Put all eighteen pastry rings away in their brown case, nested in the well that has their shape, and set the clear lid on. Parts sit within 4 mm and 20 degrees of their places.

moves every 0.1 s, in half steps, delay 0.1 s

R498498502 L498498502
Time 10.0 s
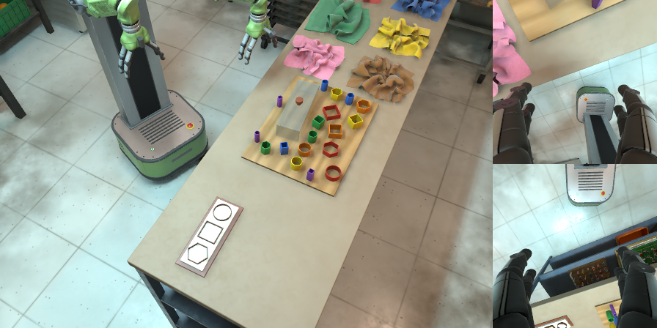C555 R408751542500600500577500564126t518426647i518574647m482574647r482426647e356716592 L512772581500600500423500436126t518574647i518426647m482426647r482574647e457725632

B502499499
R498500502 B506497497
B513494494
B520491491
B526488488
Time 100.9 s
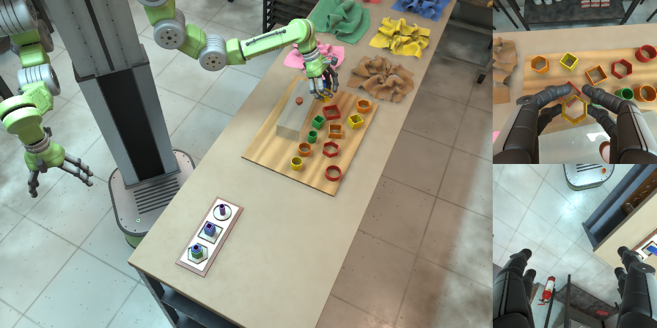C555 R374740409504599489598499522126t518426647i518574647m482574647r482426647e349713480 L572775522544584468441500420015t518518644i518487643m482474646r482525646e467740537

L424498405500518500500
L424498405498518502500
L426498405498518502500
L426498407500518500500
L426500407500518500500
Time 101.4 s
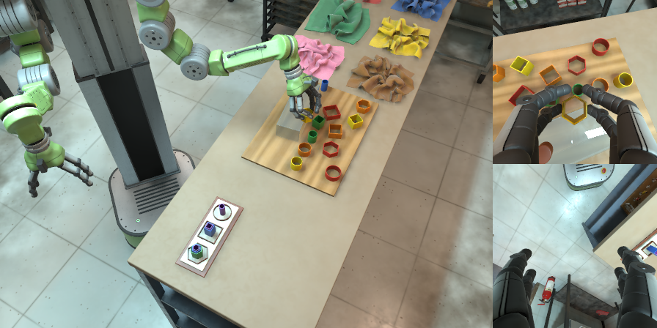C555 R374740409504599489598499522126t518426647i518574647m482574647r482426647e349713480 L553775497539584462429501430015t518518644i518487643m482474646r482525646e454743532

L426500407498518502500
L426498407498518502500
L426498407498518500500
L424498407498518500500
L426498407498516502500
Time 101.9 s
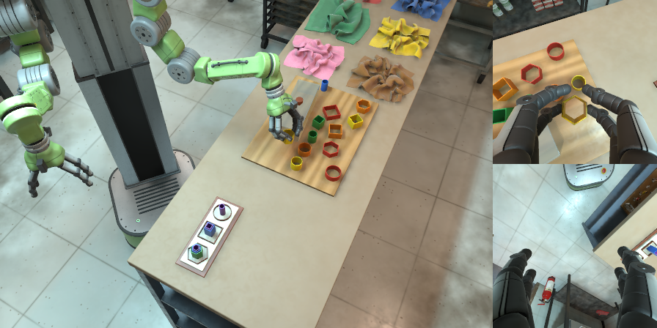C555 R374740409504599489598499522126t518426647i518574647m482574647r482426647e349713480 L534775473533584456419501441015t518518644i518487643m482474646r482525646e446744530

L426498407498516502500e491504489
L426498407500518500500e496504485
L426498409500518500500e498502484
L428498409498518502500e500498480
L428498409498518502500e503498476
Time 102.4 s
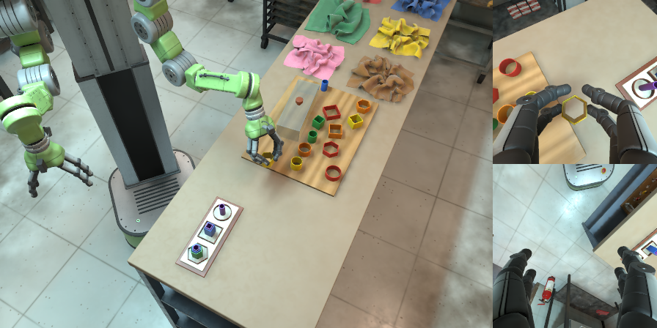C555 R374740409504599489598499522126t518426647i518574647m482574647r482426647e349713480 L515775448526584452411501454015t518518644i518487643m482474646r482525646e444745527

L426498409498518500500e505498470
L426498409498518500500
L428498409500516502500
L428496409500516502500
L428498409498518500500
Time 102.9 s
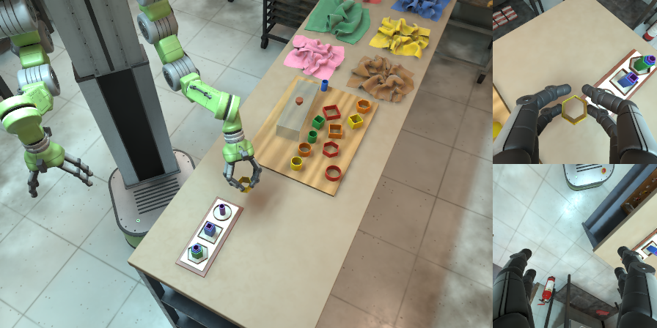C555 R374740409504599489598499522126t518426647i518574647m482574647r482426647e349713480 L496775424518584449406500467015t518518644i518487643m482474646r482525646e445743517

L426498409498518500500
L426498409498518500500
L426496409498518502500
L428498409500518502500
L428498411500516500500
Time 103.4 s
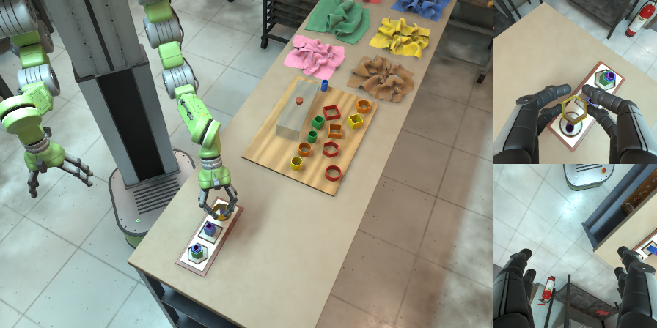C555 R374740409504599489598499522126t518426647i518574647m482574647r482426647e349713480 L477775399510584446402500483015t518518644i518487643m482474646r482525646e446739502

L433502418498516500500
L442510427498514500500
L459518449498510502500
L475522471
L491520489
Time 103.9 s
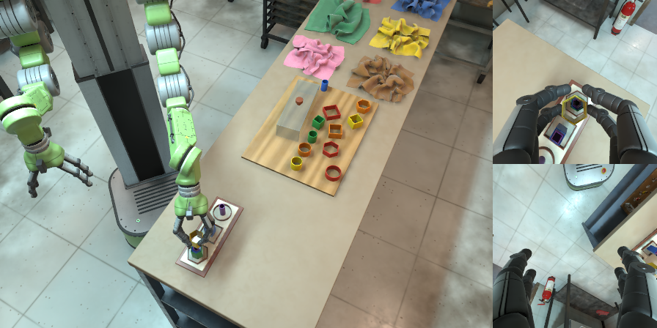C555 R373740409504599489598499522126t518426647i518574647m482574647r482426647e349713480 L462778381503584446400500494015t518518644i518487643m482474646r482525646e444734490

L498510498500502500500
hold
hold
hold
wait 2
L502498504
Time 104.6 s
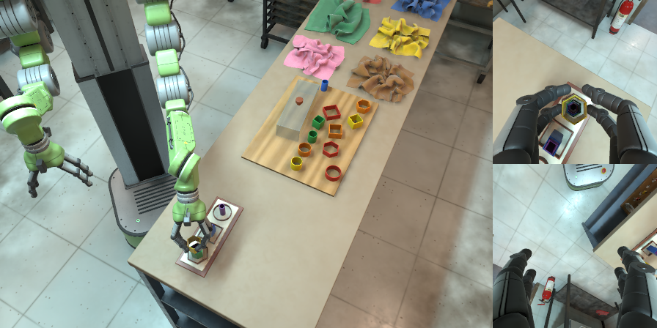C555 R374740409504599489598499522126t518426647i518574647m482574647r482426647e349713480 L462780380503584446400500495015t518518644i518487643m482474646r482525646e444733489

hold
L502498504
hold
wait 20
L502512502
L502524502
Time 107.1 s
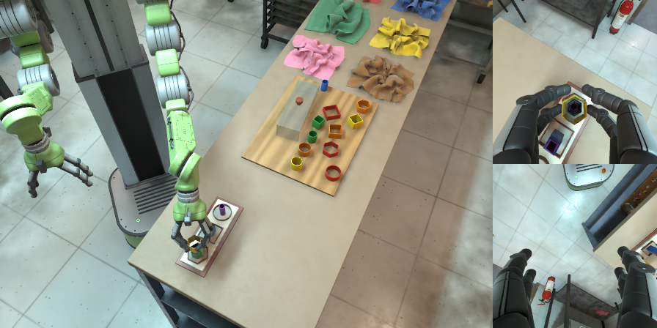C555 R374740409504599489598499522126t518426647i518574647m482574647r482426647e349713480 L462781380503584446400500495015t518518644i518487643m482474646r482525646e444734490

L500528504
L500522504498498498500
L500526502
L500532502500500500500
L500536502
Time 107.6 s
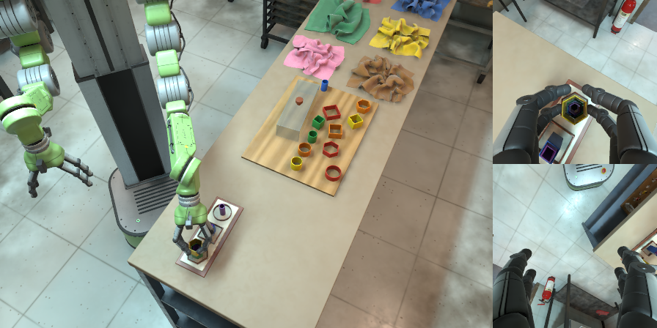C555 R374740409504599489598499522126t518426647i518574647m482574647r482426647e349713480 L462788380504584445400501494015t518518644i518487643m482474646r482525646e444735490

L502532504
L500524504
L500512502i500499500
Lt500503501i500495501m500508498r500492498
Lt500509502i500488503m500500499r500500499
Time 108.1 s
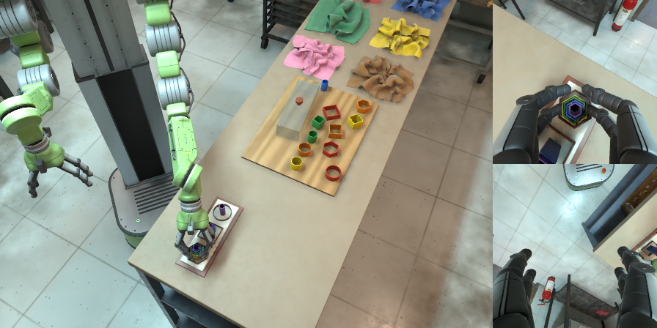C555 R374740409504599489598499522126t518426647i518574647m482574647r482426647e349713480 L462794380503584446400500494015t518518644i518486643m482474646r482525646e444735490

Lt500513502i500484503m500495500r500505500
Li500487502m500494500r500506500
Lt500506501i500492501m500495501r500506501
Lr500503500
Lm500499500
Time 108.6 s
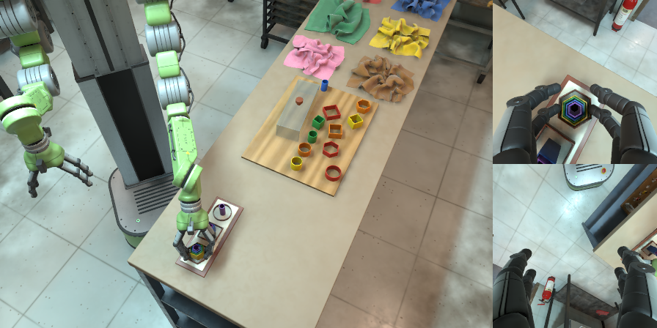C555 R374740409504599489598499522126t518426647i518574647m482574647r482426647e349713480 L462795380503584446400500494046t518531647i518469647m482468647r482532647e444735490

Lr500499500
Lm500501500
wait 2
L502474502
L503450508500498500500
L515430524500492500500
L527430545500486500500t500497500i500503500m500503500r500498500
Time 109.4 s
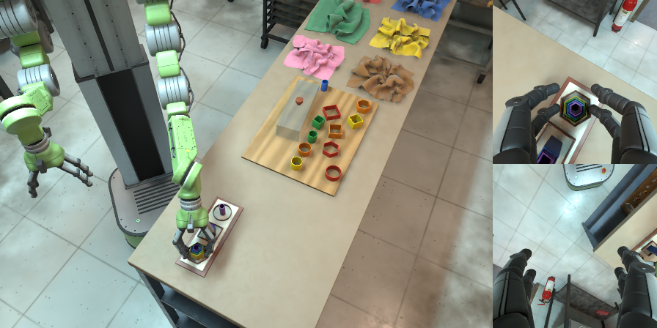C555 R374740409504599490598499522126t518426647i518574647m482574647r482426647e349713480 L463788381504584446400500493047t518532647i518469647m482469647r482531646e444736492

L545442567500478500500t500494500i500505500m500505500r500495500
Re500498496 L557464587500472500500i500505500m500505500e501528561
L564484596500470500500t500496500i500504500m500504500r500495500
L565494598500468500500t500496499i500504499m500505499r500496499
L565498598502468500500t500493498i500510498m500510498r500491498
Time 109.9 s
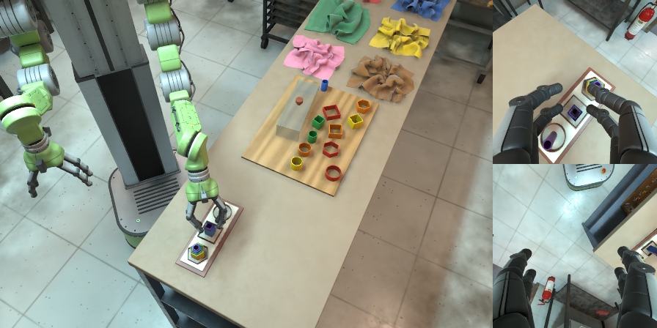C555 R374740409504599490598499522126t518426647i518574647m482574647r482426647e349713480 L476778400515583447404500472035t518525647i518474647m482474647r482526646e443741507

L565496598500468500500t500499500i500501500m500501500r500499500
L565496598500468500500t500502501m500498501
L567496600502466498500
L567496600502466498500
L565498600500468500500
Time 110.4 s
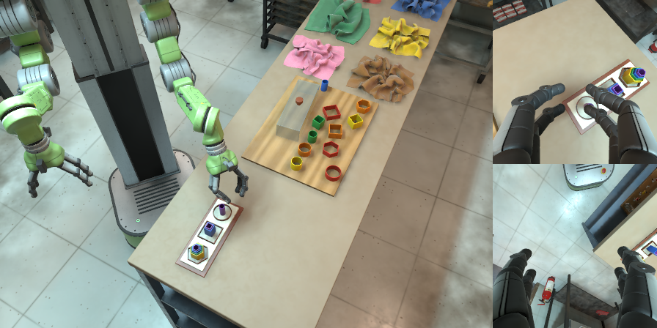C555 R374740409504599489598499522126t518426647i518574647m482574647r482426647e349713480 L493777425530584454416500446032t518524647i518476646m482476647r482524646e441744522

L563498600500468500500
L565496600502466500500
L565496598502466498500
L563496598500468498500
Re500498498 L563496600500468498500e490508519
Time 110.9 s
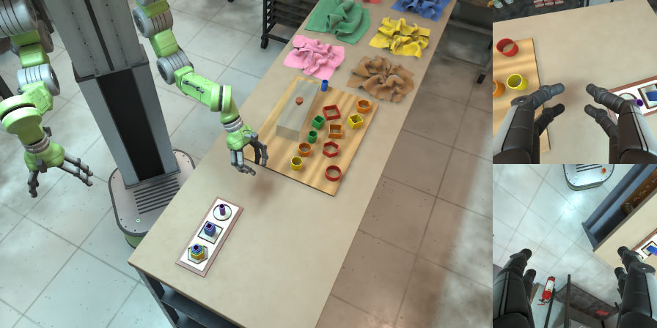C555 R374740409504599489598499522126t518426647i518574647m482574647r482426647e349713480 L510776451541584464434500425032t518524647i518476646m482476647r482524646e438745532

L563496600502468500500
L565496598502468500500
L563496598502468498500
L563496600500466498500
L563496600500466498500
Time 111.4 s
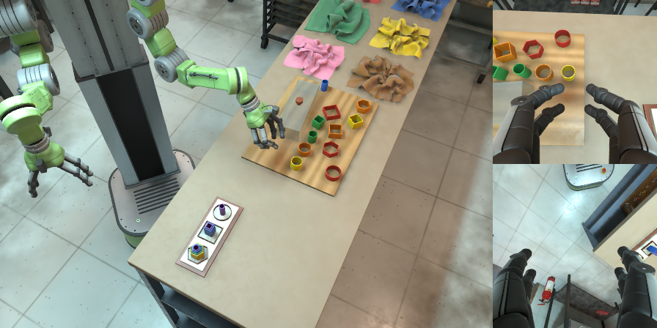C555 R374740409504599489598499522126t518426647i518574647m482574647r482426647e349713480 L527775476549584477457500409032t518524647i518476646m482476647r482524646e436746534

L563496600502468500500
L563494598502468500500
L563494598502468498500
L563496600500468498500
L563496600500468498500
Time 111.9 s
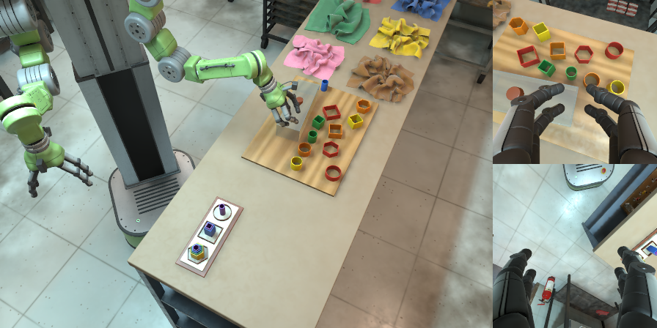C555 R374740409504599489598499522126t518426647i518574647m482574647r482426647e349713480 L543774502554584491485500401032t518524647i518476646m482476647r482524646e442745533

L563494598500466500500
L563494598502466500500
L563494598502468498500
L561494598502468498500
L561494600500468498500
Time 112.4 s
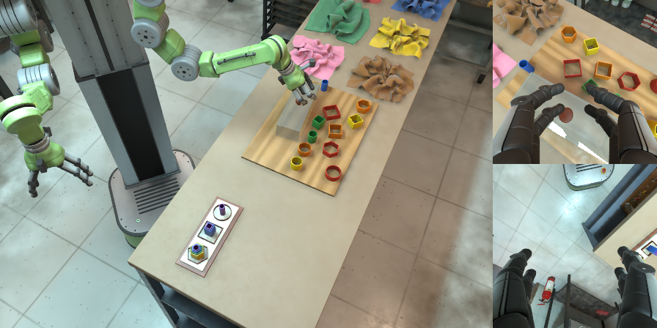C555 R374740409504599489598499522126t518426647i518574647m482574647r482426647e349713480 L560773528554584507513500401032t518524647i518476646m482476647r482524646e454743534

L561494598500468500500
L561496598502468500500
L562506596502468498500
L556520591502470498500
L544540571500476498500
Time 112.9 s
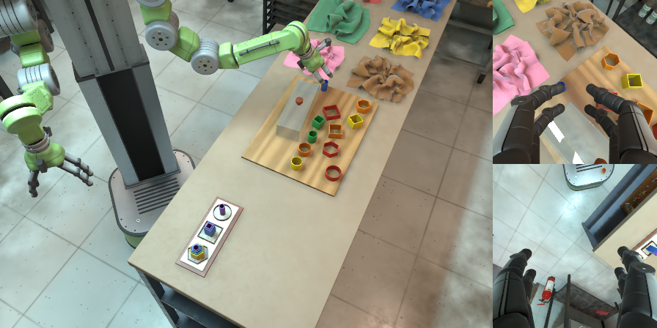C555 R374740409504599489598499522126t518426647i518574647m482574647r482426647e349713480 L576774553550584522541500409032t518524647i518476646m482476647r482524646e471738538

L529556548500484498500
L513558524
L503544508
L500526500
L498512500500498500500
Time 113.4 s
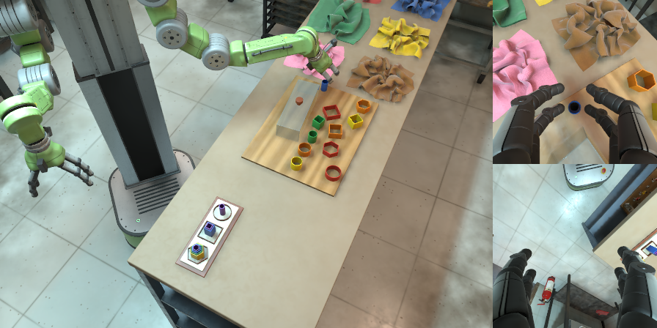C555 R374740409504599489598499522126t518426647i518574647m482574647r482426647e349713480 L581787562548584527549500413032t518524647i518476646m482476647r482524646e474738539

hold
L498500500500500500500
hold
hold
hold
hold
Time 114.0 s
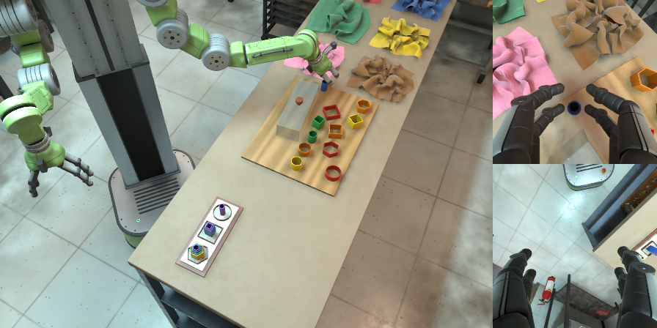C555 R374740409504599489598499522126t518426647i518574647m482574647r482426647e349713480 L581788562547584527550500413032t518524647i518476646m482476647r482524646e475738539

hold
L496496500
hold
L496498502
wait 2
L498508502
L498520504
L498526504
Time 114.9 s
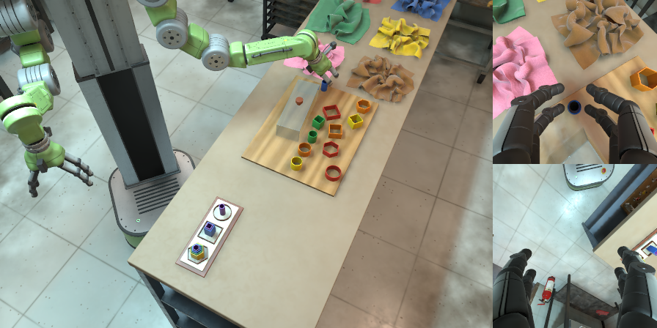C555 R374740409504599489598499522126t518426647i518574647m482574647r482426647e349713480 L581789562547584527550500413032t518524647i518476646m482476647r482524646e474738539

L498524502t500496500i500502501m500503500r500498501
L498518502t500491500i500508501m500509500r500493501
L498510500t500487500i500512500m500513500r500488500
Lt500498499i500503499m500503499r500497499
Lt500498498i500505497m500506497r500493497
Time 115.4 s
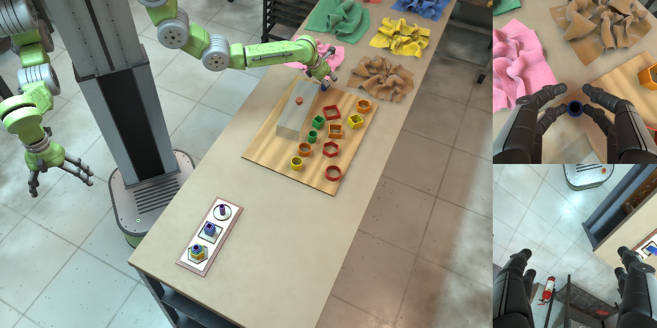C555 R374740409504599489598499522126t518426647i518574647m482574647r482426647e349713480 L581794562547584527550500413014t518514647i518484647m482481648r482520648e475738539

L498500502t500496497i500508496m500512495r500488495
Lt500493497i500510496m500514495r500486495
Lt500495498m500513495
hold
Li500501500
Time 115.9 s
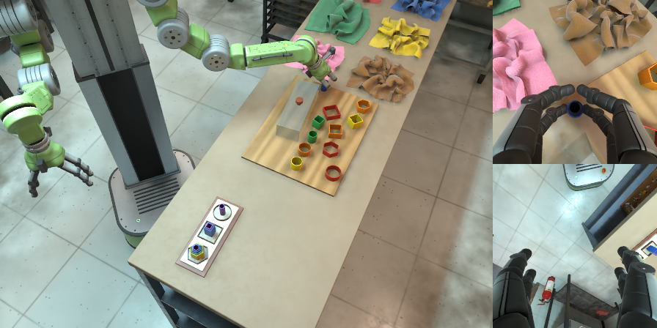C555 R374740409504599489598499522126t518426647i518574647m482574647r482426647e349713480 L581794562547584527550500413000t518509643i518493642m482482646r482519646e475738539

hold
hold
hold
L498474502
L498446502
L498414500
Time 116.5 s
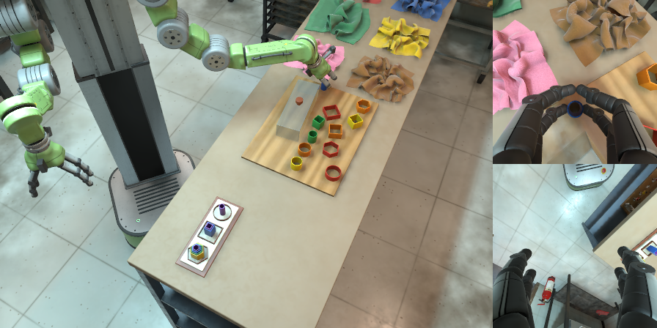C555 R374740409504599489598499522126t518426647i518574647m482574647r482426647e349713480 L581789563547584527549500413000t518509643i518493643m482482646r482519646e474738539

L493400495500502500500e504492498
L481402476500506500500e493496493
L467420456500512500500e479502488
L451446432500520500500e462510484
L439470415500524500500
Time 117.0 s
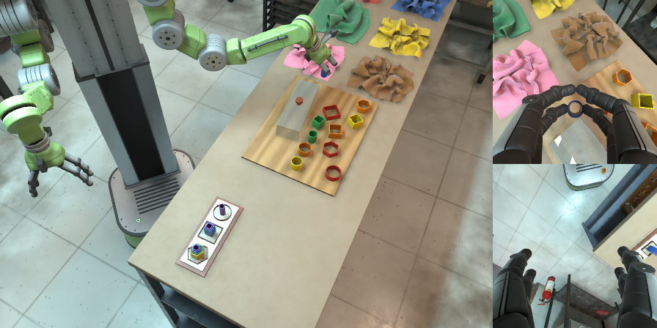C555 R374740409504599489598499522126t518426647i518574647m482574647r482426647e349713480 L575768554550583523542500409000t518509643i518493643m482482646r482519646e470738537

L432490406500526502500
L433498402500526502500
L433502402498528502500
L433502402498528500500
L430502404500528500500
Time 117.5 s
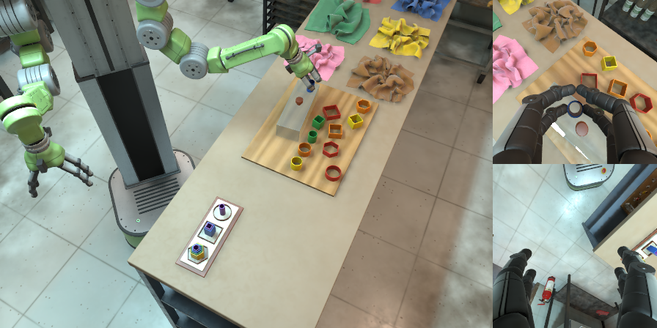C555 R374740409504599489598499522126t518426647i518574647m482574647r482426647e349713480 L559767529554583511520500402000t518509643i518493643m482482646r482519646e454742533

L431502402500528502500
L431502402498528502500
L431502402498528502500
L430502404498528500500
L431502402498528500500
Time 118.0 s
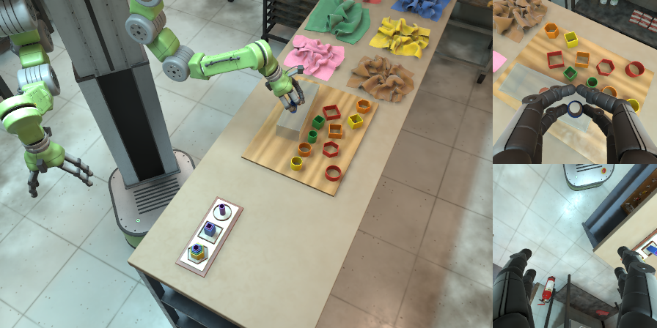C555 R374740409504599489598499522126t518426647i518574647m482574647r482426647e349713480 L542768503555584498496500400000t518509643i518493643m482482646r482519646e441743533

L433502402498528502500e475506503
L433502402500528502500e486506502
L431504402500530502500e488504501
L431502402498530500500e492500499
L430502404498528500500e496500496
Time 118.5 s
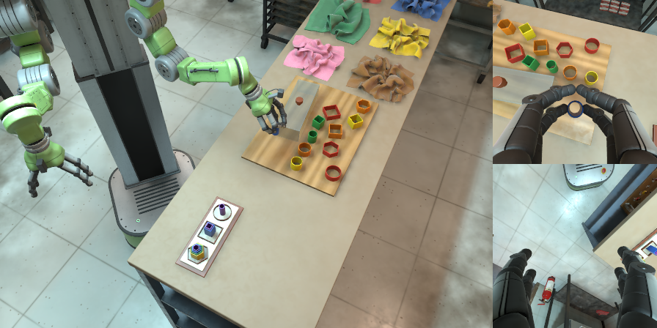C555 R374740409504599489598499522126t518426647i518574647m482574647r482426647e349713480 L525768478553584485472501404000t518509643i518494643m482482646r482519646e437744534

L430502404498528502500e503500490
L431502402498528502500e506498487
L431502402498528502500e508498481
L430502404500528502500e509498477
L430502404500528500500e509498471
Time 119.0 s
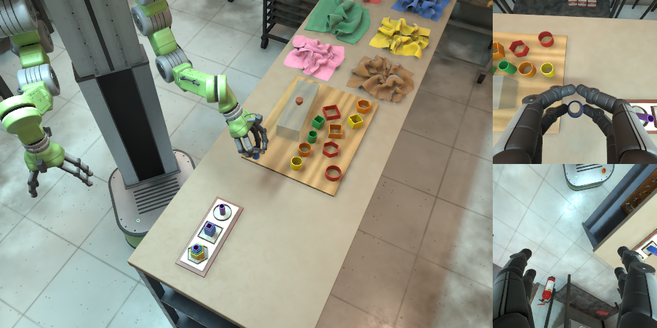C555 R374740409504599489598499522126t518426647i518574647m482574647r482426647e349713480 L507769452547584473450501413000t518509643i518494643m482482646r482519646e438744530

L430500404498528500500e510498465
L432502404498528502500e509500459
L432502406498528502500
L432506406500528502500
L439516415500526502500
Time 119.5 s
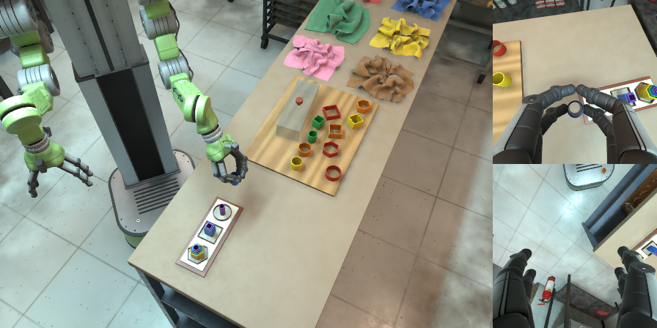C555 R374740409504599489598499522126t518426647i518574647m482574647r482426647e349714480 L490770427540584463431501428000t518509643i518494643m482482646r482519646e440743519

L450528430498522502500
L467538456498514500500
L482536480
L493526495
L498512502498502502500
